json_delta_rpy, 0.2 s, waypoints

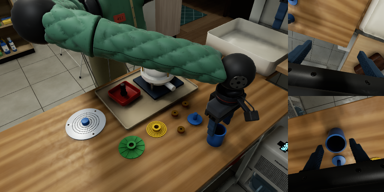R 902 -230 77, 0 0 -100, -10 -100 -1, 62. L 885 55 322, 0 0 -100, 0 100 0, 110. Camera 1071 -658 604, -56 46 -69, 67 74 -5

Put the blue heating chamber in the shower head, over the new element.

{"right": {"position": {"x": -0.1, "y": 0.6, "z": -16.2}, "rotation": {"roll": 0.0, "pitch": 0.1, "yaw": 0.0}, "grip": 0.67}, "left": {"position": {"x": 0.9, "y": -0.5, "z": -0.7}}}
